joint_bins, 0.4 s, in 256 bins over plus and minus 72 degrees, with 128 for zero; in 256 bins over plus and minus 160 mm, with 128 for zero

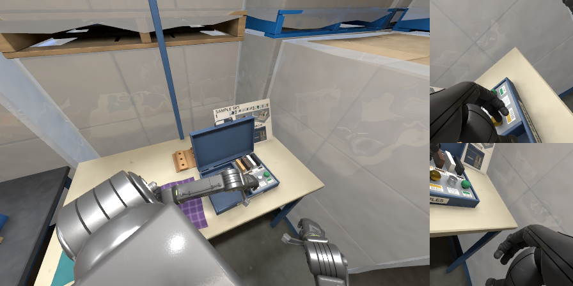R joints 3 16 -35 116 -7 -73 31, 441 -70 945, 9 -1 -100, 98 16 9, 27, tips 12 20 104, 20 59 105, 5 59 105, -8 34 56, -18 33 50. L joints 2 32 -27 117 13 -63 24, 454 162 943, 9 0 -100, -96 26 -8, 27, tips 13 -19 105, 20 -59 105, 5 -59 106, -8 -34 55, -18 -33 50. Torso joints 882. Base. Head 43 44. Camera 112 57 1557, 52 49 -70, 69 -73 0

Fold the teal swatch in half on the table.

128 128 128 128 128 128 128 87 128 128 128 128 128 128 128 128 128 128 128 128 128 128 128 128 128 128 128 128 128 128 86 128 128 128 128 128 128 128 128 128 128 128 128 128 128 128 128 126 130 129 128 128
